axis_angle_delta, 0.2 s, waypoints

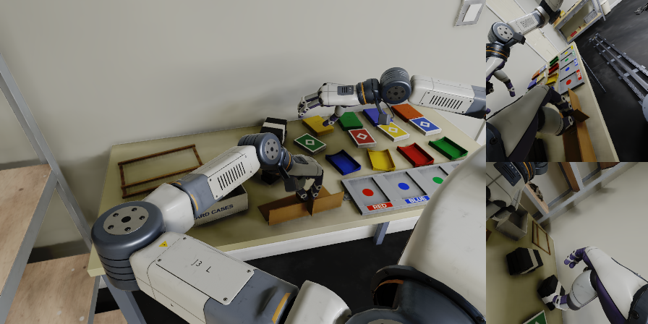R 554 -286 179, 55 9 -83, 57 68 46, 68, tips 15 5 124, 24 88 125, 7 88 125, -10 40 66, -21 39 59. L 419 -113 84, -2 -15 -99, 30 94 -15, 0, tips 16 -41 123, 23 -53 125, 8 -53 125, -10 -43 56, -22 -42 51. Base. Camera 69 378 671, 60 -49 -63, -65 -76 -3

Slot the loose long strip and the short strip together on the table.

right position: 0.0 0.0 0.0; gripper: 6.8; thumb: 0.0 0.0 0.0; index: 0.0 0.0 0.0; middle: 0.0 0.0 0.0; ring: 0.0 0.0 0.0; little: 0.0 0.0 0.0
left position: -0.3 0.1 -0.4; rotation: -0.45 0.89 0.06 0.2; thumb: 0.3 -2.6 -1.2; index: -0.3 1.2 -0.5; middle: -0.2 1.2 -0.7; ring: 0.0 0.0 0.0; little: 0.0 0.0 0.0
base: 0.0 0.0 0.0
